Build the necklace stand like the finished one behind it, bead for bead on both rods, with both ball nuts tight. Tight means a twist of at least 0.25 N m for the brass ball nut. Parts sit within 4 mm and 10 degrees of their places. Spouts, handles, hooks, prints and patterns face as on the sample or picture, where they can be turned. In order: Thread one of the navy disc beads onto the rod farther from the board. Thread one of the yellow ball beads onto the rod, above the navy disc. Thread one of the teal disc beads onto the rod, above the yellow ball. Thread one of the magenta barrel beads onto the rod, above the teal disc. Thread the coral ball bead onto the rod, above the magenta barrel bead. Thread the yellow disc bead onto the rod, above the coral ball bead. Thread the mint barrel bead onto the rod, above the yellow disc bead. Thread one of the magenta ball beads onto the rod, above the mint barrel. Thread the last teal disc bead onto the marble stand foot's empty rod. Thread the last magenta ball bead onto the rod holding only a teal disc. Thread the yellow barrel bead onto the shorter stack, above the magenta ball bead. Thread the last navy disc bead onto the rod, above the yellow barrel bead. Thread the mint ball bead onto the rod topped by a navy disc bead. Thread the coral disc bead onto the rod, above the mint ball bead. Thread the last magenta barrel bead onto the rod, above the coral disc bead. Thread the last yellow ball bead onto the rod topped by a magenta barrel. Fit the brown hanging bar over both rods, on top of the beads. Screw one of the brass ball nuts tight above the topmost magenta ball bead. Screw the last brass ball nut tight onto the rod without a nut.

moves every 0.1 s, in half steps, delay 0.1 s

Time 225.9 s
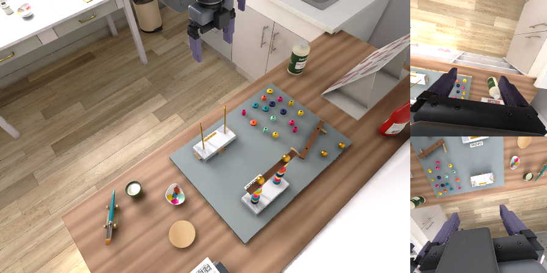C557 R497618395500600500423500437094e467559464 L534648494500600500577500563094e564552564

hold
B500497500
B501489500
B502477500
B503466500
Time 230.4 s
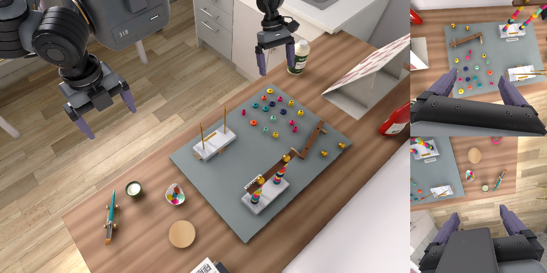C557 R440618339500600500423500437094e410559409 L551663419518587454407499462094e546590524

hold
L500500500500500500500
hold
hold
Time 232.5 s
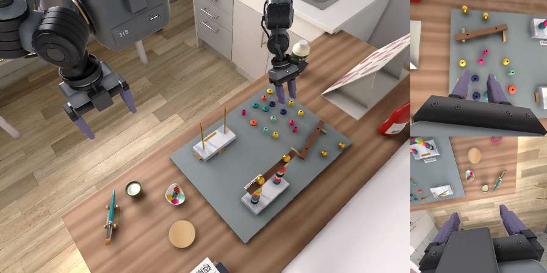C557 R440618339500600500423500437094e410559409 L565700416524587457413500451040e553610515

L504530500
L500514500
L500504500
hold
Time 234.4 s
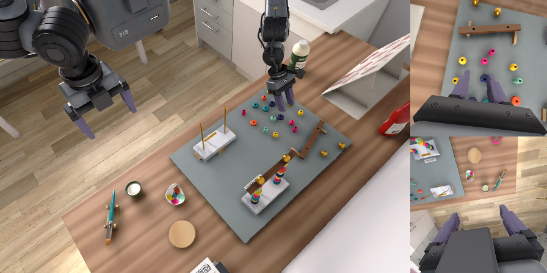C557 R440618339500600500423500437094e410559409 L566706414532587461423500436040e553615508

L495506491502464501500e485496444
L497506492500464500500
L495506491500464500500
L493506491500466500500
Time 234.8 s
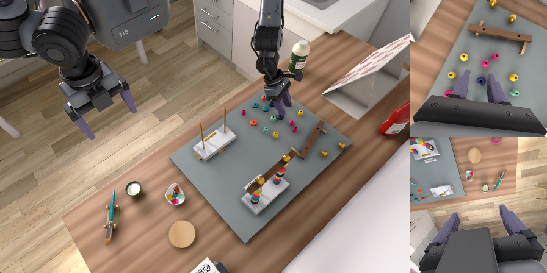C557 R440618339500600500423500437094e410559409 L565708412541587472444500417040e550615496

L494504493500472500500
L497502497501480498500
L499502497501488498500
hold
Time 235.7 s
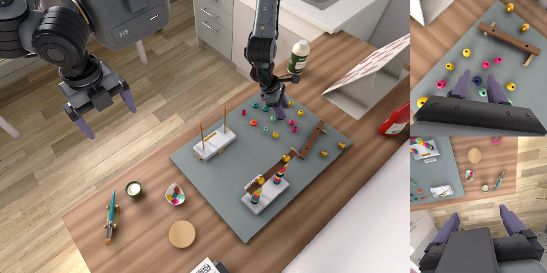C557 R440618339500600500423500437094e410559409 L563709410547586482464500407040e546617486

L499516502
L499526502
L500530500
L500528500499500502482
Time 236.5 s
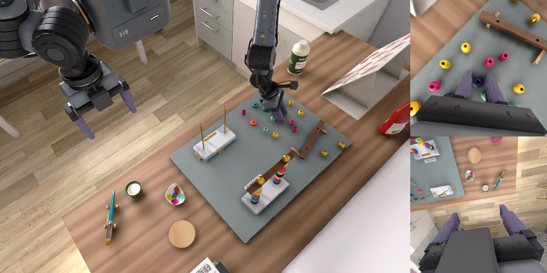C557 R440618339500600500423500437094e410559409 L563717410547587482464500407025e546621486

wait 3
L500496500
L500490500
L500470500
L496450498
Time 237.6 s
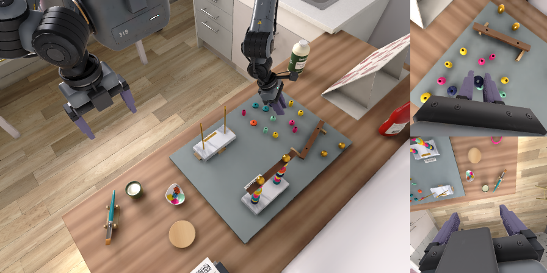C557 R440618339500600500423500437094e410559409 L559702408545587479458500409024e546612487

L425434466502532501500
L425434466502532501500
L423434467500532500500
L423434467500534500500e482460492
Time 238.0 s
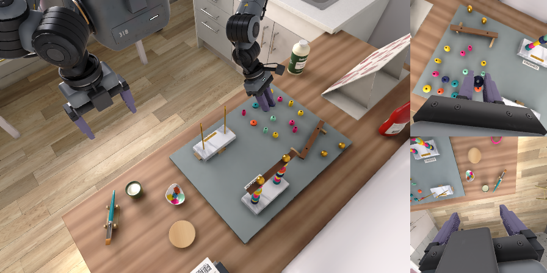C557 R440618339500600500423500437094e410559409 L543687401539587469438500422024e543604486

L423436467500534500500e479460489
L421438466500532500500e478466486
L414450463499532502500e476474481
L410460461499534502500
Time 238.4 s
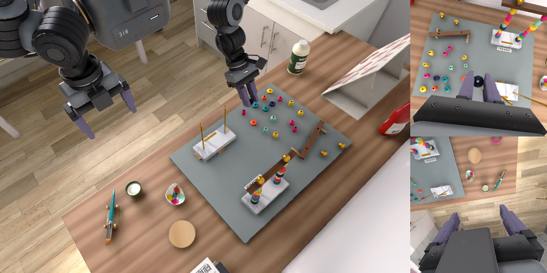C557 R440618339500600500423500437094e410559409 L525673394530587460420501440024e538596483

L405472462500536500500
L402484460500534500500
L404496461500532500500
L407504462500530500500
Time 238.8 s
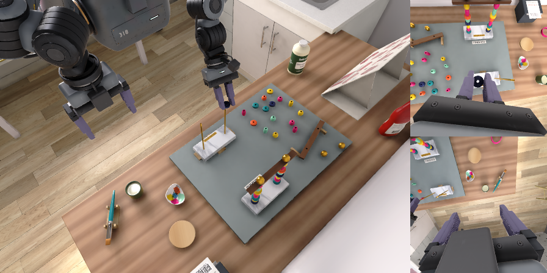C557 R440618339500600500423500437094e410559409 L504666385519587454407500463024e532593477

L424506469499526502500e471500466
L442506477499520502500
L466504488500512500500
L483504493
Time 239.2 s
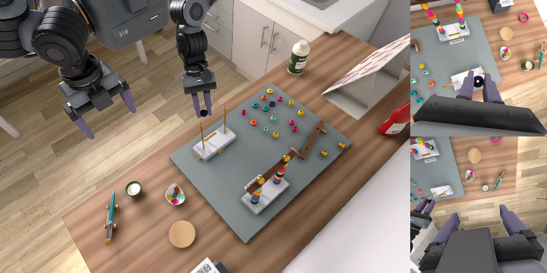C557 R440618339500600500423500437094e410559409 L487667379509587451402500482024e526593469

L496504498
L500504500
L500504500
L500504500
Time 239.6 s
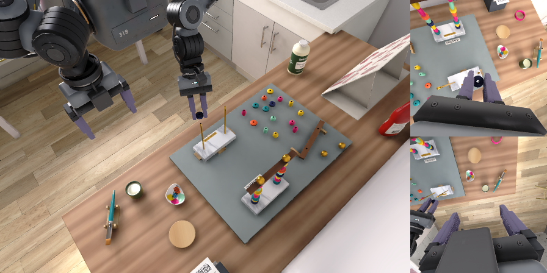C557 R440618339500600500423500437094e410559409 L485668378508587451401500484024e525593468

hold
hold
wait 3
L502498501
hold
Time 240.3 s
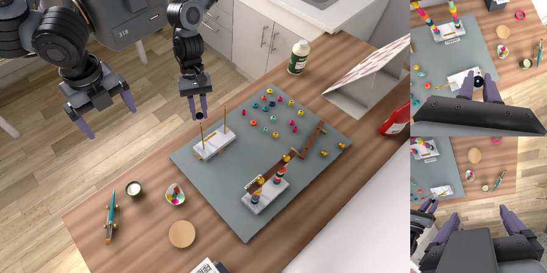C557 R440618339500600500423500437094e410559409 L485669378508587451401500484024e525594468

hold
hold
L502502490
L504502480
L503502477
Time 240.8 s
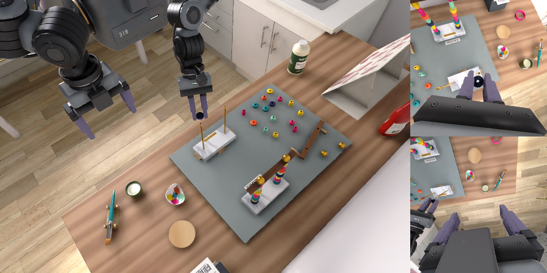C557 R440618339500600500423500437094e410559409 L485669377508587451401500484024e525594467

L504502480
L504504486
L501506494
L501512498
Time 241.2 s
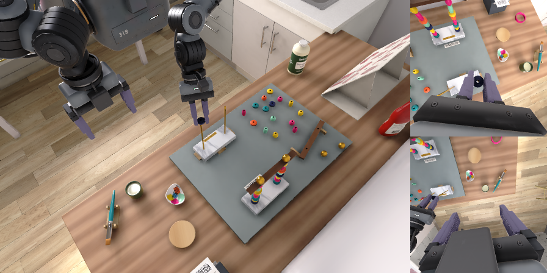C557 R440618339500600500423500437094e410559409 L486669373508587451401500484024e523595465

L500516500
hold
hold
hold
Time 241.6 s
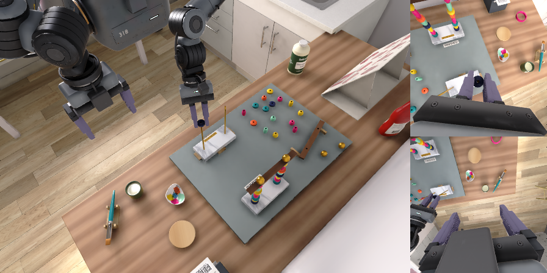C557 R440618339500600500423500437094e410559409 L486672373508587451401500484024e523596465

L502520501
L502546501
L502574501
L500596500
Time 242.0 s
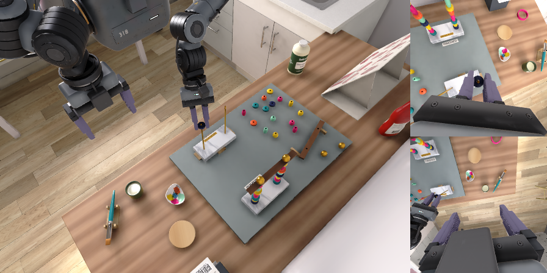C557 R440618339500600500423500437094e410559409 L486676373508587451401500484024e524599464

L500606500e502554481
L500604500e499554482
L502588501e501550487
L501568503500500500516e501540492
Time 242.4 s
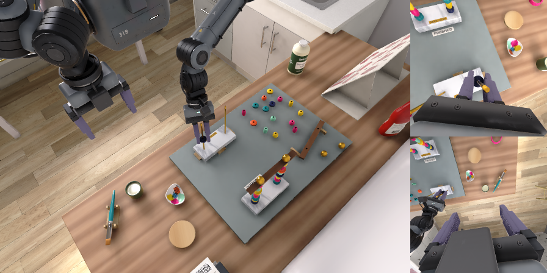C557 R440618339500600500423500437094e410559409 L486698373508587451401500484024e524611460

L501542503e500522496
L500524500
L500510500
L500502500
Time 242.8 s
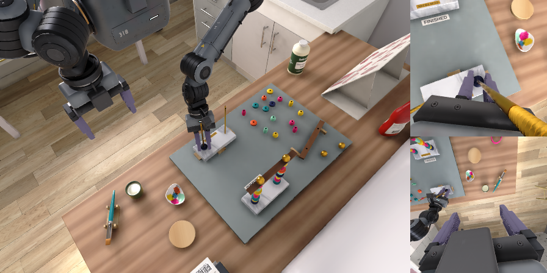C557 R440618339500600500423500437094e410559409 L486709373508587451401500484032e524617458

hold
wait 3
L498498504
L498494510
L496484529
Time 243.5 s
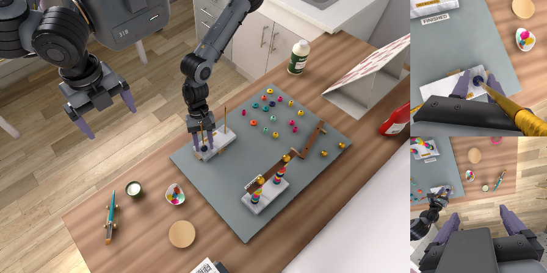C557 R440618339500600500423500437094e410559409 L486709373508587451401500484040e524617458

L497474549
L510474567500498500500
L527480584500496500500
L546490590500494500500
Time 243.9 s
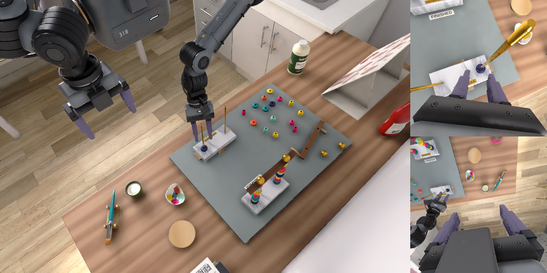C557 R440618339500600500423500437094e410559409 L486705383509587451401500483040e529613464

L561502587500492500500
L568508586502490501500e554494582
L570506580502490501494e547492583
L580506558500490500500
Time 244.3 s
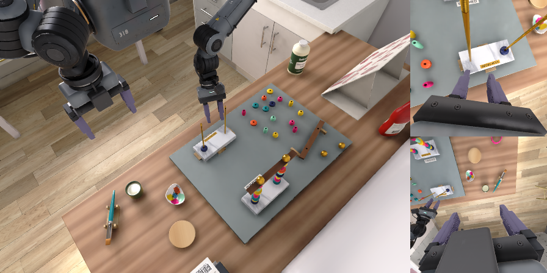C557 R440618339500600500423500437094e410559409 L499704403511587451403500477040e542611480

L590506530500490500500
L595506491500490500500
L595504460500490500500
L593504446500492500500e500506496
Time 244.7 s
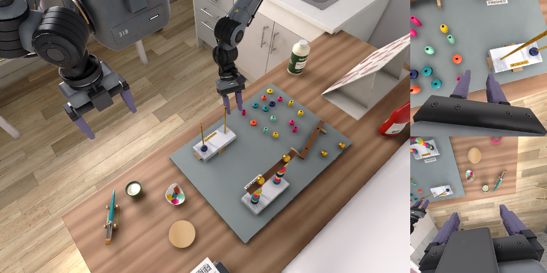C557 R440618339500600500423500437094e410559409 L518705409515587452405500470034e549612496

L592504442500492500500e496504485
L592502442500492500500e493506480
L591502445500492500500
L579502453499492497500
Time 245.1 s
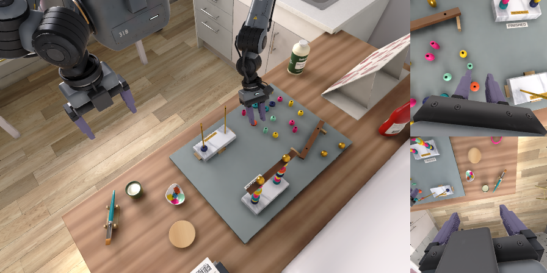C557 R440618339500600500423500437094e410559409 L539706397517587454407500464034e549614493

L564504462499492497500
L540506474
L523508486500498500500
L509512495
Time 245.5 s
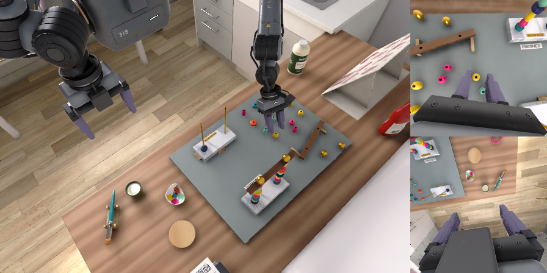C557 R440618339500600500423500437094e410559409 L553707388520587455409500460034e547617488

L503512499
hold
hold
hold
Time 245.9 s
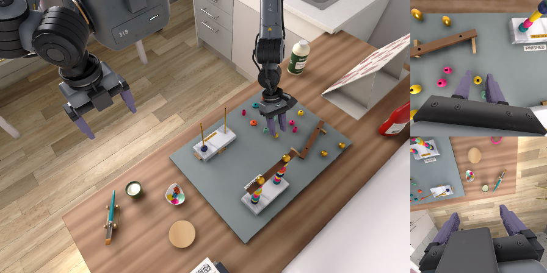C557 R440618339500600500423500437094e410559409 L554709388520587455409500459034e547618487

L500504500
L500510500
L499524502
L499532502500500500483
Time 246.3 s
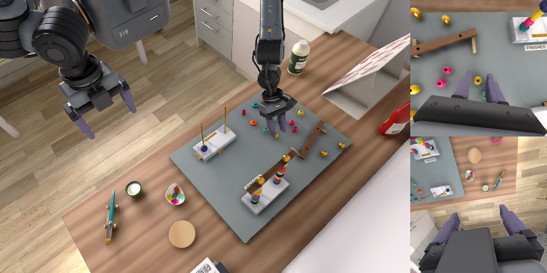C557 R440618339500600500423500437094e410559409 L554710388520587455409500459034e547619487

L500530500
L501520498
L500512500
hold
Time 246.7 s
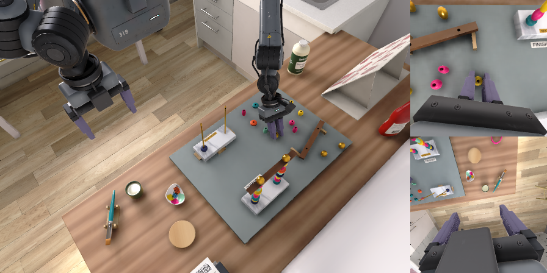C557 R440618339500600500423500437094e410559409 L554716388521587454409500459019e547622486

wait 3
L497504501
L497496501
L497478501
L496454498e499470506
L480434496500502500500e498460506
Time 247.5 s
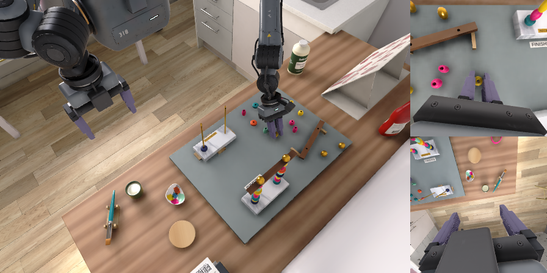C557 R440618339500600500423500437094e410559409 L554714388520587455409500459019e547621486

L459424493500504500500e494452504
L439428491500506500500
L425432487500510500500
L420436488500510500500
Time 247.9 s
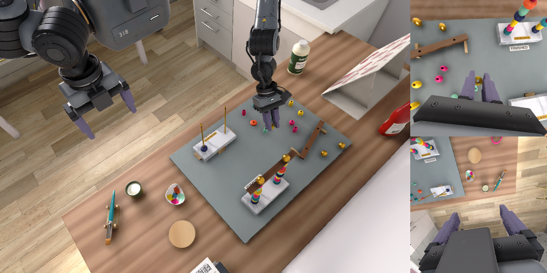C557 R440618339500600500423500437094e410559409 L545698386519587454408500462019e545611487

L420436488500510500500
L420438488502510501500
L419436485502508501500
L419436485500508500500
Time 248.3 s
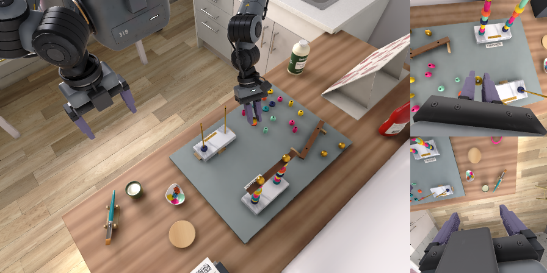C557 R440618339500600500423500437094e410559409 L528684384516587453405500469019e542604484

L419438487500510500500e468458478
L416446488500510500500e465460474
L410454485500510500500e462468471
L406470486502510501500e460478466
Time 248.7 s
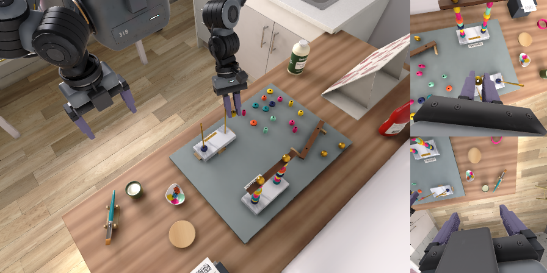C557 R440618339500600500423500437094e410559409 L509671381512586451403500476019e535595478

L408482487502510501500e461484464
L425492487500508500500
L443500491500506500500
L466504494
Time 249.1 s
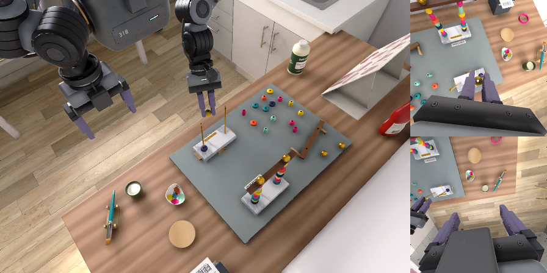C557 R440618339500600500423500437094e410559409 L490666378509587451402501483019e526591471

L484504497
L496506500
hold
L500504500
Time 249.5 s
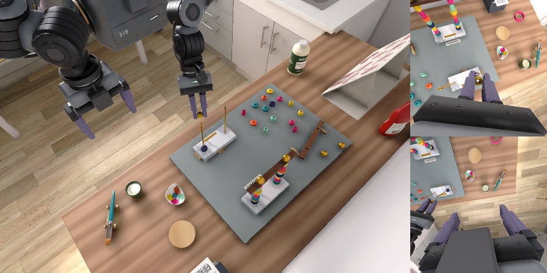C557 R440618339500600500423500437094e410559409 L485667377508587451401500484019e524591468

hold
L500502500
hold
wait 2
L501500492
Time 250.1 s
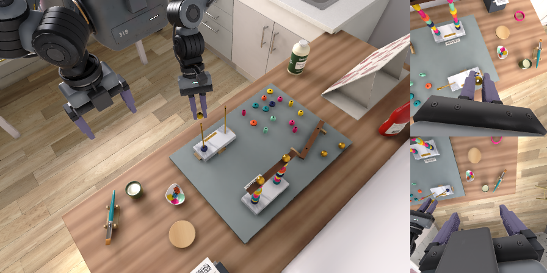C557 R440618339500600500423500437094e410559409 L485667377508587451401500484019e524592468

L503500484
L503502482
L503504482
L503504488
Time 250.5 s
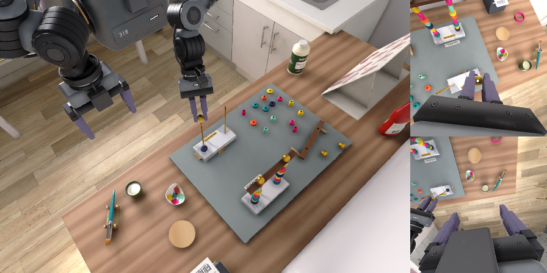C557 R440618339500600500423500437094e410559409 L486668375508587451401500484019e523592467

L500506496
L500512500
L500518500
L500530500
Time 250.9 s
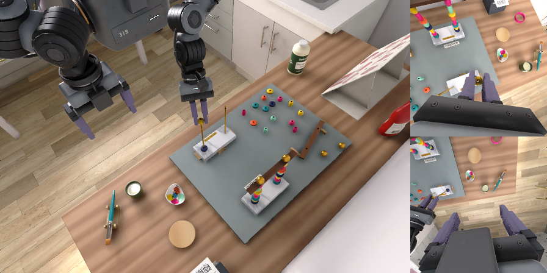C557 R440618339500600500423500437094e410559409 L486669373508587451401500484019e523593465

L500546500
L500572500
L500594500e505546483
L500604500e503552482
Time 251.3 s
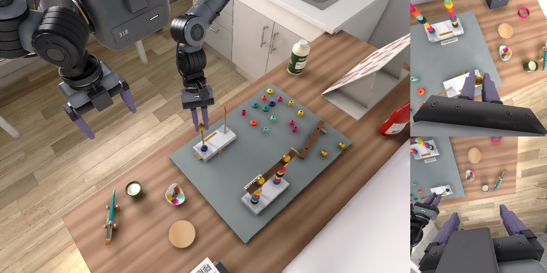C557 R440618339500600500423500437094e410559409 L486680373508587451401500484019e524599463

L500602500e502556481
L501586503
L500566500497500501515
L500542500
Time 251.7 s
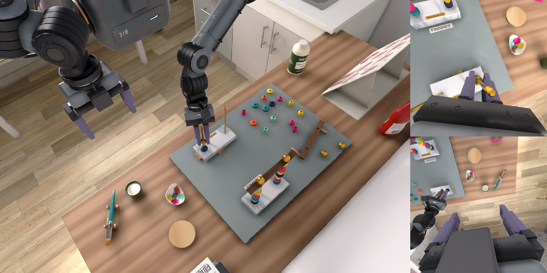C557 R440618339500600500423500437094e410559409 L486701373508587451401500484019e524611459

L501522503500500500500
L500508500
hold
hold
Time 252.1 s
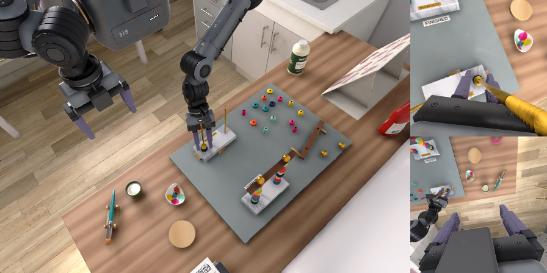C557 R440618339500600500423500437094e410559409 L486708373508587450401500484034e524615459

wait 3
L501498503
L499494508
L496486524
L495478541
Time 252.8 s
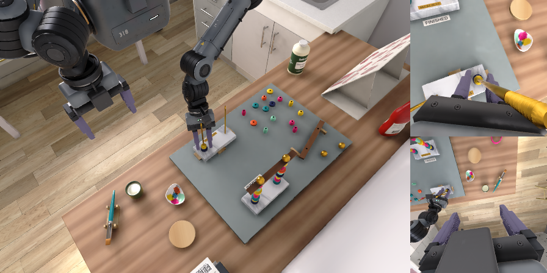C557 R440618339500600500423500437094e410559409 L486707374508587450401500484034e525614459

L506476561500498500500
L521478577500494500505
L544490580502488501500e543478553
L565502571502486501500e545488558
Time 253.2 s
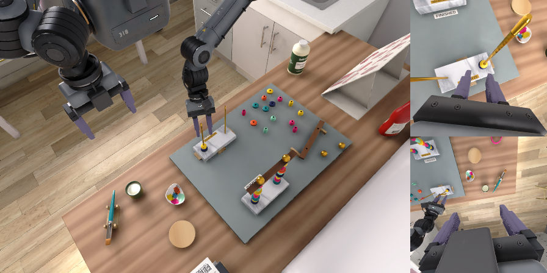C557 R440618339500600500423500437094e410559409 L487702387509586450402500482034e531610466

L578508566500486500500e548496566
L584508562500484500500
L588508559500484500500
L587508555501486498500
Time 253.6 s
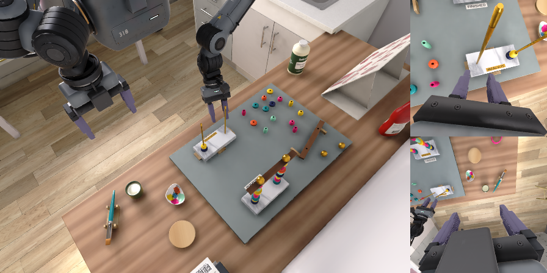C557 R440618339500600500423500437094e410559409 L504703402514586452404500471039e542608481

L587510557503486499500
L587508557502484501500e529504580
L587508557500484500500e525506583
L578506551500486500500e520508576
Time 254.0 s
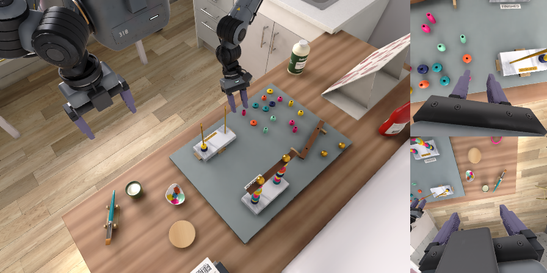C557 R440618339500600500423500437094e410559409 L523705414520587455408500460039e550610499

L565506541500490500500e514506565
L549506532500492500500
L529508519500494500500
L514512508
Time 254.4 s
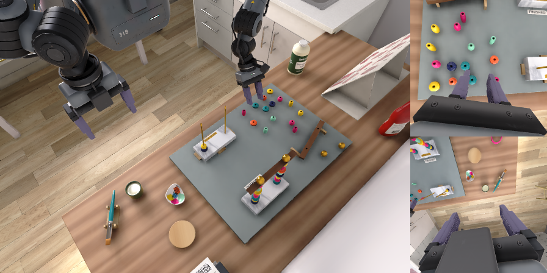C557 R440618339500600500423500437094e410559409 L538706424523587456412500452039e553612513

L506512502
L502510501
L500506500
hold
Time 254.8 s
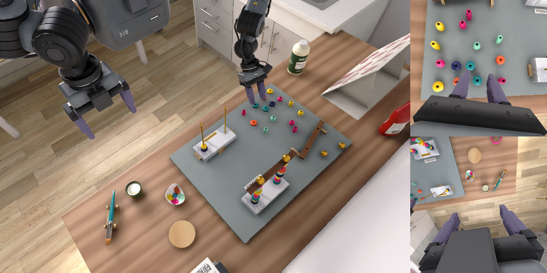C557 R440618339500600500423500437094e410559409 L540709425524587456413500451039e553613514

hold
L500502500
L500506500
L500516500
L501526498
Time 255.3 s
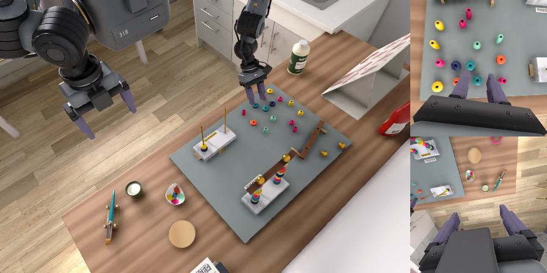C557 R440618339500600500423500437094e410559409 L540710425524587456413500451039e554614514

L500530500e503524497
L500528500500500500483e504532500
L500518500e504526502
L500510500
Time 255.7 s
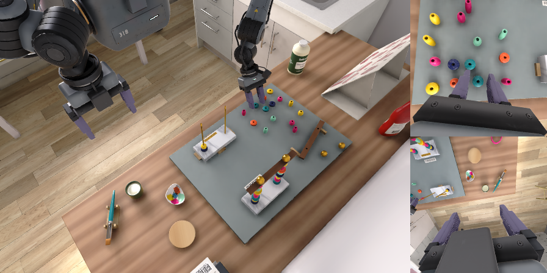C557 R440618339500600500423500437094e410559409 L540715425524587457413500451039e554619514

hold
hold
hold
hold
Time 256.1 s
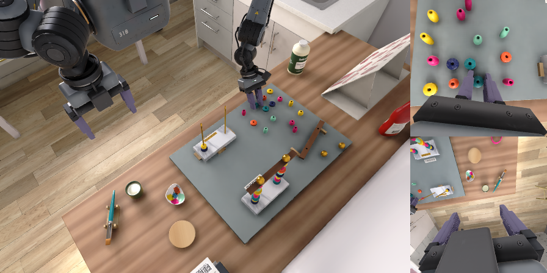C557 R440618339500600500423500437094e410559409 L540717425524587456413500451025e554620514

hold
L500496500
L500488500
L498470499
L495450496
L483430484500504500500
